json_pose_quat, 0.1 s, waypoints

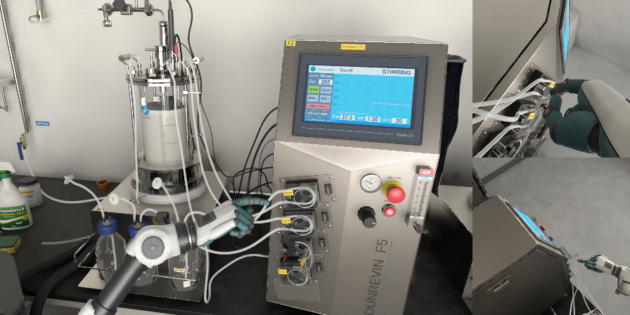R 608 -328 1135, 81 -27 -52, 49 -17 86, 0, tips 32 78 94, 29 110 121, 5 41 64, -10 38 59, -22 38 55. Camera 167 -854 1567, 56 75 -36, 81 -59 1
{"arm": {"position": [0.608, -0.328, 1.135], "rotation": [0.398, 0.709, 0.506, 0.287], "gripper": 0.000, "thumb": [0.032, 0.078, 0.094], "index": [0.029, 0.110, 0.121], "middle": [0.005, 0.041, 0.064], "ring": [-0.010, 0.038, 0.059], "little": [-0.022, 0.038, 0.055]}}

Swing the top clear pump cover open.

{"arm": {"position": [0.649, -0.324, 1.129], "rotation": [0.431, 0.692, 0.490, 0.307], "thumb": [0.033, 0.078, 0.095], "little": [-0.022, 0.037, 0.055]}}
